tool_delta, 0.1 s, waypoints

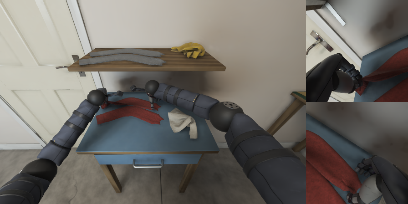R 3 473 588, 1 100 7, 17 -7 98, 58, tips 15 10 124, 21 83 126, 4 83 126, -13 84 121, -28 86 110. L -289 444 579, -13 93 35, 32 37 -87, 0, tips 13 -39 125, 19 -52 126, 4 -50 126, -12 -47 122, -28 -49 110. Base. Head 0 38. Camera 1309, 0 62 79, 100 0 0

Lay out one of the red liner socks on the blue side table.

R500500507499500500501t500500500i500500500m500500500r500499501l500500500 L500500500500500500501t504474489i500515494m501507497r500499500l501500500 B500500500 E500500
